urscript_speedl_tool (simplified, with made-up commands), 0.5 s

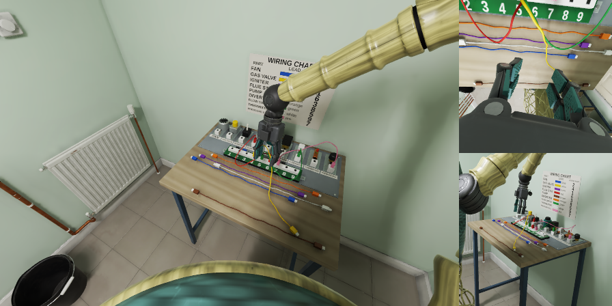R 144 502 499, -3 98 -18, 77 -9 -63, 58. Base. Camera 684, 0 69 72, 100 0 0

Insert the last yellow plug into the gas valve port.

speedl(in_tool([-0.076, 0.146, 0.065, -0.35, -0.33, -1.09]), a=5)
rq_move(105)
set_base([0.000, 0.000, 0.000])
